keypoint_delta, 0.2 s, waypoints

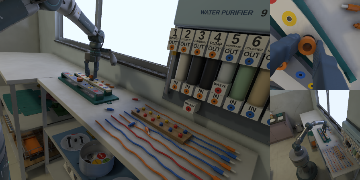R -225 279 959, 0 100 1, 99 0 -12, 30. Base. Camera 1197, 5 33 94, 99 -15 0

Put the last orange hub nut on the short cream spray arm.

R501503500485499499516499495
